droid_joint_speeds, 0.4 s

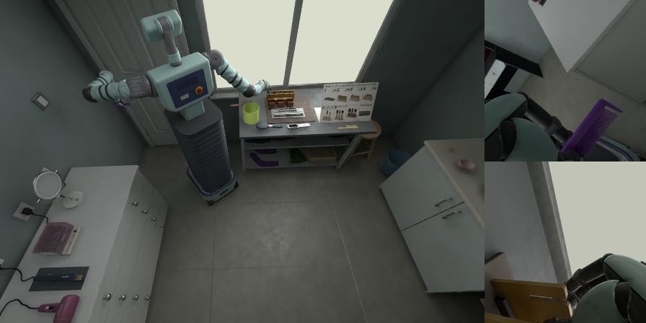R joints -34 30 41 70 35 -27 -14, 2 -760 845, -30 -46 -84, 82 -57 1, 18, tips 13 24 105, 18 54 106, 3 55 105. L joints 58 63 -67 82 144 -131 -130, 412 349 1031, 6 -24 -97, 91 -38 15, 0, tips 13 -31 104, 18 -41 105, 3 -42 105. Torso joints 406. Base. Camera -1093 342 1996, 47 -32 -82, -61 -80 -4

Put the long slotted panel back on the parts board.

[-0.07, -0.08, 0.09, 0.29, -0.03, -0.24, 0.13, 0.78, 0.000, 0.000, 0.000, 0.000, 0.000, 0.000, 0.000, 0.000, 0.000, 0.00, 0.00, 0.00, 0.00, 0.00, 0.00, 0.00, 1.00, 0.000, 0.000, 0.000, 0.000, 0.000, 0.000, 0.000, 0.000, 0.000, 0.000, 0.000, 0.000, 0.000]
